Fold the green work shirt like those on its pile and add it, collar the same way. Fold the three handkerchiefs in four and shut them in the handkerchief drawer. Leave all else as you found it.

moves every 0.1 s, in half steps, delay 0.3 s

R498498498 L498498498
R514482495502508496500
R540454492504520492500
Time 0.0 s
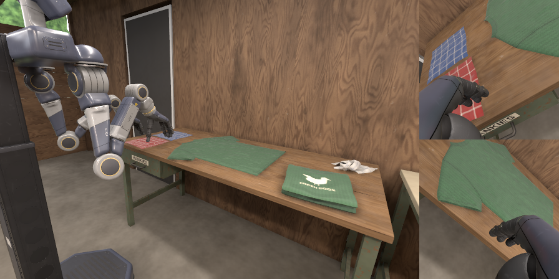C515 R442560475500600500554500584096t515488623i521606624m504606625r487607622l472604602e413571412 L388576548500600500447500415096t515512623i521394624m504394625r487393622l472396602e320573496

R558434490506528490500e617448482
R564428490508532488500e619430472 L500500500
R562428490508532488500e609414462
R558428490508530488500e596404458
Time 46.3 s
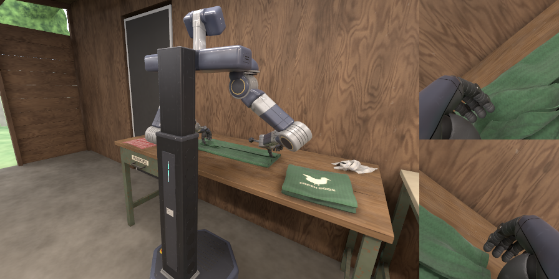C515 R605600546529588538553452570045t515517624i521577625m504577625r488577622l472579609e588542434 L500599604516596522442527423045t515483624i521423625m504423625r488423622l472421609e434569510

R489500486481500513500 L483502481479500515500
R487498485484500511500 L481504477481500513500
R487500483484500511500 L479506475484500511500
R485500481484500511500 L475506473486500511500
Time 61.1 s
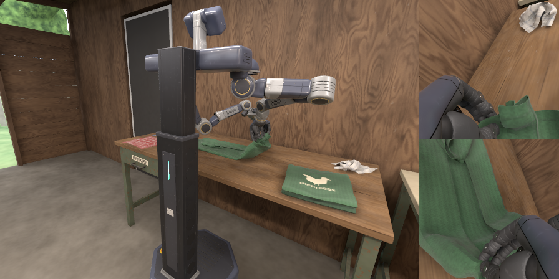C515 R570574533513599492486510599000t516548621i522557625m504555624r488551622l472553609e610502449 L594574567515598491402514485000t516456622i520440626m505443625r487448622l473447609e492562554

R469478519498500496500 L469478521496500496500
R467480519498500496500e508490564 L471480521
R467482519496500496500 L471482521498500496500
R469484521496500496500 L469484521496500496500
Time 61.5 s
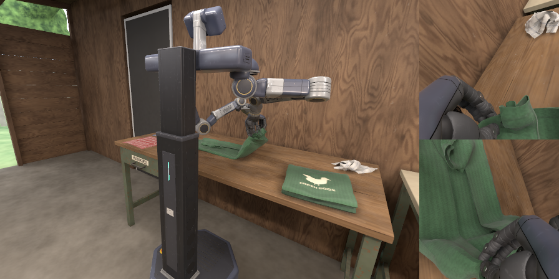C515 R563568538517598489487513598000t516548621i522557625m504555624r488551622l472553609e613501462 L587568573519597488403517484000t516455622i520440626m505442625r487448622l473447609e489563555

R469486519498500496500 L469484521496500496500
R469486519498500496500 L471486521
R479490513 L479490513498500498500
R490496504
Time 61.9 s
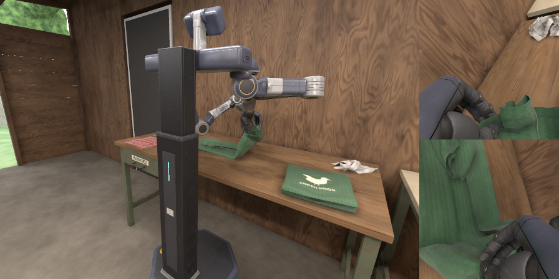C515 R557564542519597487487516598000t516548620i522557625m504555624r488551622l472553609e613499477 L581564578522597485403519484000t516455622i520440626m505442625r487448622l473447609e486564556

hold
hold
hold
hold
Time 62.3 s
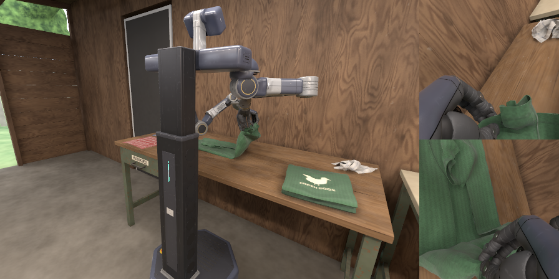C515 R554563544520597486487517598000t516548620i522557625m504555624r488551622l472553609e613499482 L579563580523596485403520484000t516455622i520440626m505442625r487448622l473447609e485564557

hold
R498498500
B500501500
B500508500
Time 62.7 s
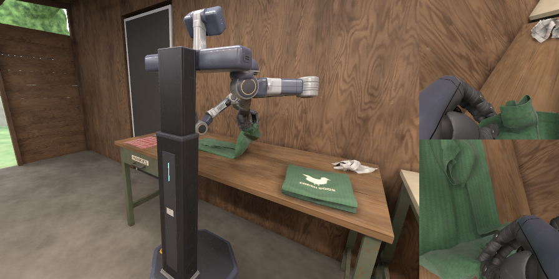C515 R554563544520597486487517598000t516548620i522557625m504555624r488551622l472553609e613499482 L579563579522596485403520484000t516455622i520440626m505442625r487448622l473447609e486564557

B500518500
L492498504 B500530500
B499540500
B499549500
B499556500
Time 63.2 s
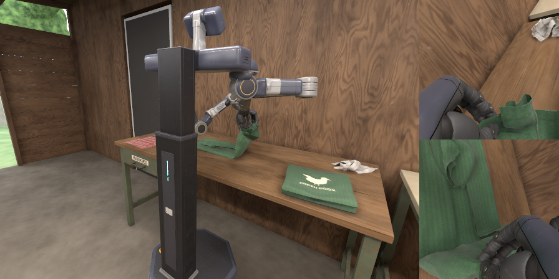C515 R551563546520597487487516598000t516548620i522557625m504555624r488551622l472553609e607499487 L576563582522596485403520484000t516455622i520440626m505442625r487448622l473447609e480564561

B500561500
B500563499
B499564499
B499563500
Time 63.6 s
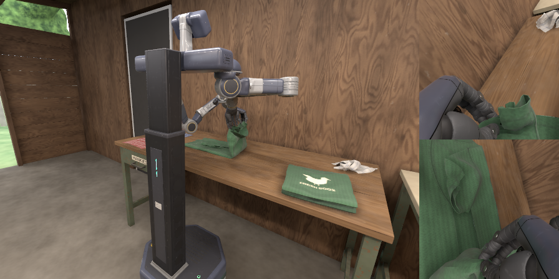C515 R529563562520597486487516598000t516548620i522557625m504555624r488551622l472553609e587499501 L553563598523596485403520484000t516455622i520440626m505442625r487448622l473447609e460564575

B499560500
B499555500
B499548500
B500539500
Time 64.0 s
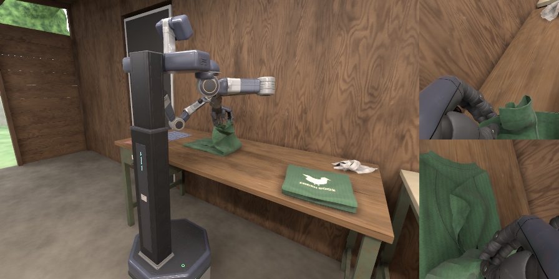C515 R509563577520597486487517598000t516548620i522557625m504555624r488551622l472553609e565499516 L533563612523596484403520484000t516455622i520440626m505442625r487447622l473447609e438564592

B500529500
B500518500
hold
hold
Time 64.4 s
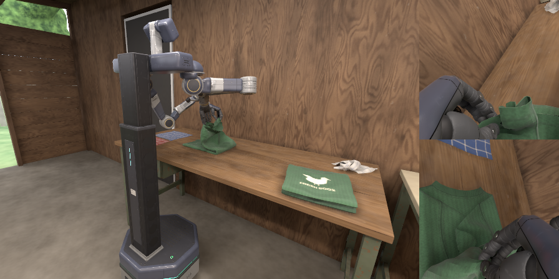C515 R491563590521597486487517598000t516548620i522557625m504555624r488551622l472553609e550499527 L515563625523596484403520484000t516455622i520440626m505442625r487447622l473447609e423564602

hold
hold
hold
hold
